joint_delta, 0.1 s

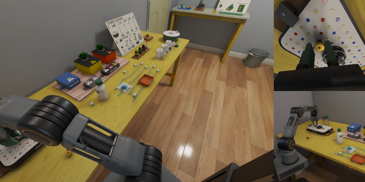R joints -31 43 64 -1 73 142, 553 292 71, 1 0 -100, 94 -35 1, 28. Torso joints 288. Base. Camera -4 106 588, 49 -53 -69, -73 -68 0

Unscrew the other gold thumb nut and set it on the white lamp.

R500500505500492500500 B500500500
